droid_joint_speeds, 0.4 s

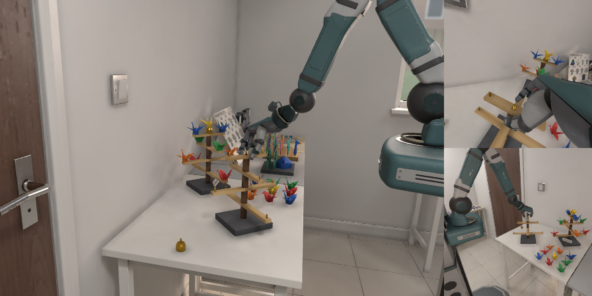R joints -2 23 136 -24 42, 539 49 241, 23 41 -88, 86 -50 -1, 24, tips 16 19 124, 15 74 125, 7 43 71. Torso joints 715. Base. Camera 108 1005 506, 47 -85 -23, -87 -49 3

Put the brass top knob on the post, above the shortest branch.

[0.00, -0.02, 0.01, 0.01, 0.00, 0.75, 0.000, 0.000, 0.000, 0.000, 0.000, 0.000, -0.001, 0.001, 0.003, 0.000, 0.000, 0.000, 0.000]
